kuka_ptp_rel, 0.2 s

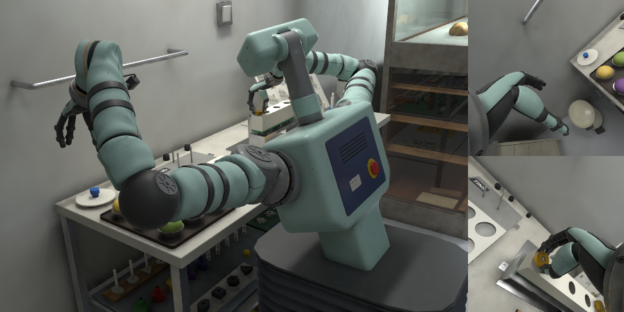R joints 68 103 -15 134 119 -101 94, 470 -285 161, 0 0 -100, 100 -7 0, 16, tips 0 24 102, 21 50 104, 6 55 105. L joints 132 123 -68 116 140 -114 67, 419 421 272, 0 0 -100, -100 -9 0, 81, tips 13 10 103, 18 -89 104, 3 -90 105. Torso joints 91. Base. Camera -380 952 592, 57 -74 -37, -80 -60 -4

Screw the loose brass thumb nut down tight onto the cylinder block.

R: PTP_REL {A1 -0.01, A2 0.04, A3 -0.04, A4 -0.01, A5 -0.03, A6 0.08, A7 -0.06}
R: GRIP(3.3)
R: SET_thumb({thumb_x -17.8, thumb_y -29.1, thumb_z 10.1})
R: SET_index({index_x 3.1, index_y 12.9, index_z 5.0})
R: SET_middle({middle_x 3.3, middle_y 17.0, middle_z 8.0})
